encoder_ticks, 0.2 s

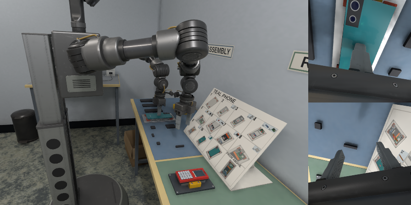R joints 107 37 -126 107 -62 6 -133, 496 -300 103, -2 -1 -100, 94 34 -2, 67. L joints 91 -5 -115 84 -65 3 -8, 489 -13 36, 1 0 -100, -13 -99 0, 0. Torso joints 757. Base. Camera 71 -947 500, 35 87 -35, 93 -35 6
3264,2466,610,3266,1341,2122,537,67,3085,1989,743,3000,1305,2086,1959,0,757,0,0,2048

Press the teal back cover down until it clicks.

3262,2463,609,3257,1341,2128,531,67,3064,1983,729,2978,1318,2080,1945,0,756,0,0,2048
